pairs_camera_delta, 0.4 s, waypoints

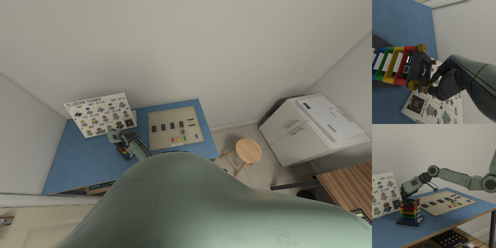R -463 68 883, -19 -22 96, -97 22 -14, 1, tips 19 41 148, 24 70 150, 8 53 79, -13 49 71. Base. Camera 941, 0 -53 -85

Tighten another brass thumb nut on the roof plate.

position x=-1 y=+2 z=-1 rotation rx=+0.0 ry=+8.2 rz=+12.8 grip=-1 thumb thumb_x=+5 thumb_y=+29 thumb_z=-12 index index_x=+2 index_y=-28 index_z=-13 middle middle_x=+0 middle_y=+0 middle_z=-3 ring ring_x=+0 ring_y=+1 ring_z=-3 | base forward=+0 left=+0 turn_left=+0.0
